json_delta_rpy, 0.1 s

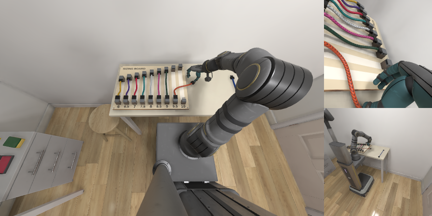R 447 -31 876, 0 1 -100, 66 75 1, 36, tips 13 15 104, 17 64 106, 3 64 105. Base. Head 0 66. Camera -1 158 1415, 41 0 -91, 0 -100 0

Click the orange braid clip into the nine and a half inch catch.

{"arm": {"position": {"x": 8.4, "y": -11.0, "z": 0.8}, "rotation": {"roll": 0.0, "pitch": 0.2, "yaw": -2.6}}}
